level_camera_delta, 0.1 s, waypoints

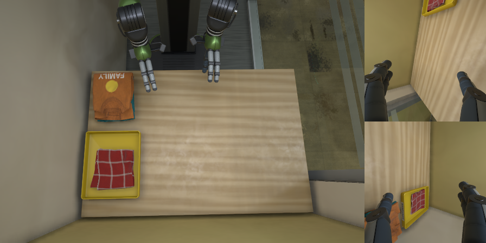R -107 807 331, 22 55 -81, 11 -83 -54, 126, tips 0 -76 146, 12 74 147, -12 74 147. L 109 809 371, -7 60 -80, -11 79 60, 126, tips 0 75 145, 12 -74 146, -12 -74 146. Base. Camera 1093, 1 97 22, 100 -1 0

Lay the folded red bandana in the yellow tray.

R495505491501500500499t500501500i500500500m500500500 L495503491501500500499t500500500i500500500m500500500 B502499500
